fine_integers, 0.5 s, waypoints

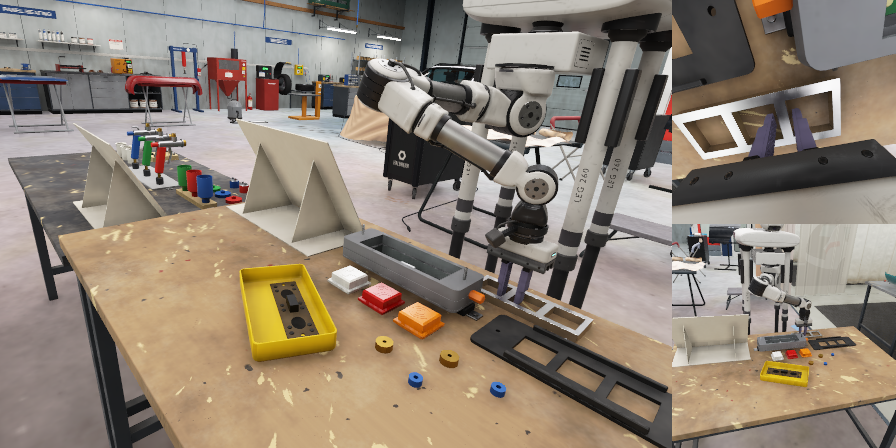R 490 186 18, 0 0 -100, 2 -100 0, 24. Base. Camera 1222 463 407, -63 -69 -36, -75 65 6
48981,18575,1759,-31390,-239,-62,2394,0,0,0

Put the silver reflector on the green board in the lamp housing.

48982,18574,3152,-31388,-248,-62,793,-4,-10,0
